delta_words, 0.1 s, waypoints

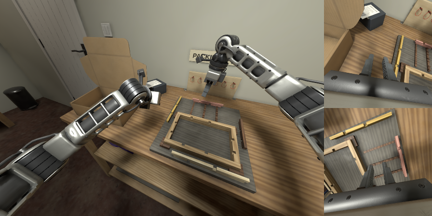R 212 266 465, -12 99 6, 49 0 87, 24. L -45 287 431, 18 64 75, 97 0 -23, 24. Base. Camera 411, 0 61 79, 100 0 0

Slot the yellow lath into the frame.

R right 34 down 6 away 10 tipnear 3 ccw 7 tipright 7 L right 73 down 24 away 32 cw 7 B500500500
